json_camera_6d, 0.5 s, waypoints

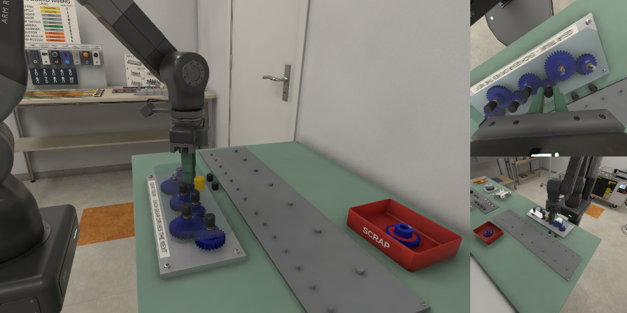R -102 43 638, -2 93 35, 8 -35 93, 19. Base. Camera 323, 3 -93 -35
{"arm": {"position": [-0.102, 0.043, 0.638], "rotation": [-0.996, -0.050, 0.071, 0.084, -0.352, 0.932], "gripper": 0.019}, "base": [0.000, 0.000, 0.000]}

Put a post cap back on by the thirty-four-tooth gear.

{"arm": {"position": [-0.101, 0.028, 0.633], "rotation": [-0.997, -0.046, 0.062, 0.074, -0.353, 0.933], "gripper": 0.029}, "base": [0.000, 0.000, 0.000]}
